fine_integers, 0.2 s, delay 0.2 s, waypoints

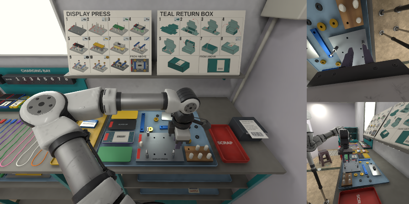R 561 -100 106, 0 1 -100, -100 0 0, 29. Base. Head 0 38. Camera 256 0 562, 79 0 -62, 0 -100 0
56095,-9953,10592,-22131,22121,128,2864,0,0,0,7,6646

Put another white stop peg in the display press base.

54391,-16634,8503,-22218,22230,140,2864,-43,43,0,16,6638
